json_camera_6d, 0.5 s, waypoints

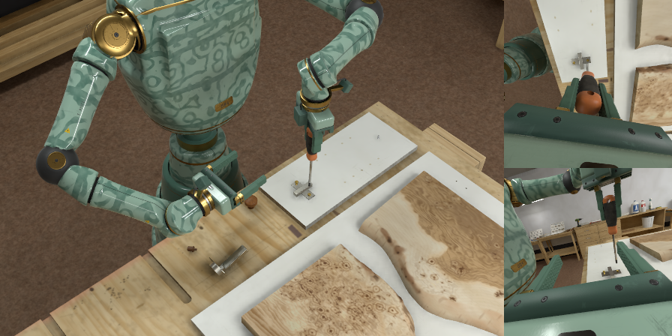R -13 1 1644, 76 -55 35, 65 55 -53, 96. L 143 -62 1632, 2 68 74, 33 69 -64, 31. Base. Camera 2274, -1 -68 -74
{"right": {"position": [-0.013, 0.001, 1.644], "rotation": [-0.095, -0.627, -0.773, 0.647, 0.551, -0.527], "gripper": 0.096}, "left": {"position": [0.143, -0.062, 1.632], "rotation": [0.943, -0.257, 0.211, 0.332, 0.690, -0.644], "gripper": 0.031}, "base": [0.000, 0.000, 0.000]}

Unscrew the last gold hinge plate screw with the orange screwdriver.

{"right": {"position": [-0.013, 0.001, 1.645], "rotation": [-0.095, -0.627, -0.773, 0.648, 0.551, -0.527], "gripper": 0.096}, "left": {"position": [0.142, -0.061, 1.631], "rotation": [0.737, 0.484, -0.471, -0.675, 0.546, -0.495], "gripper": 0.022}, "base": [0.000, 0.000, 0.000]}
